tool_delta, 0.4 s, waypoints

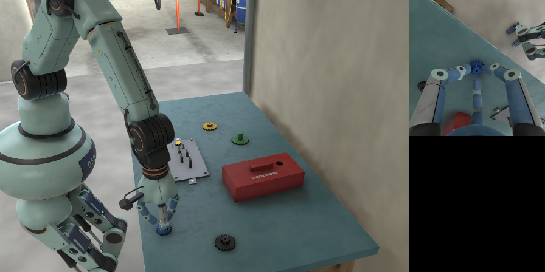R -117 609 599, 0 100 0, -31 0 95, 25, tips 0 -21 147, 17 10 146, -17 10 146. Base. Camera 648, -1 52 85, 100 2 0

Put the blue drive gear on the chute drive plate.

R496502517500500500501t500500500i501500500m499500500 B500500500
